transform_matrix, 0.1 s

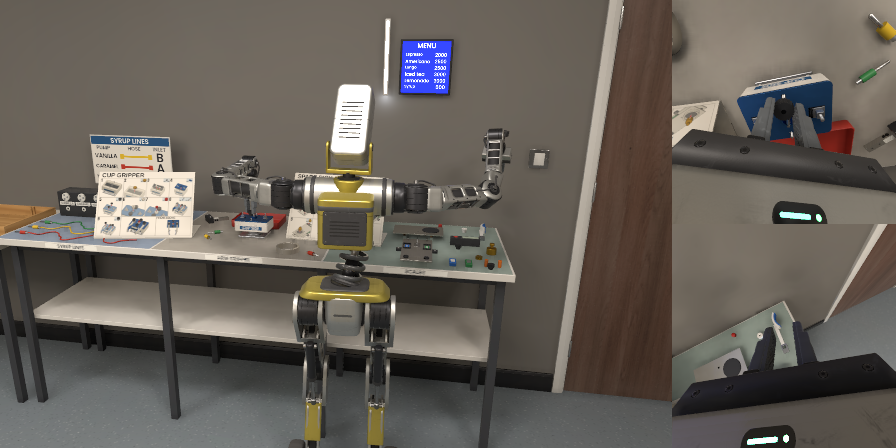R 554 -587 1184, 65 -24 -72, -34 -94 0, 24. L 492 455 983, 0 0 -100, 48 88 0, 25. Base. Camera -1668 -116 1591, 95 9 -29, 9 -100 1
right matrix: 0.676 -0.342 0.652 0.554 -0.244 -0.940 -0.239 -0.587 0.695 0.002 -0.719 1.184; gripper: 0.024
left matrix: -0.876 0.482 0.002 0.492 0.482 0.876 0.004 0.455 0.000 0.004 -1.000 0.983; gripper: 0.025
base: 0.000 0.000 0.000

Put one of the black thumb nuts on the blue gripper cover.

right matrix: 0.676 -0.342 0.653 0.553 -0.244 -0.940 -0.239 -0.587 0.695 0.002 -0.719 1.184
left matrix: -0.877 0.481 0.002 0.490 0.481 0.877 0.003 0.454 0.000 0.004 -1.000 0.980; gripper: 0.000
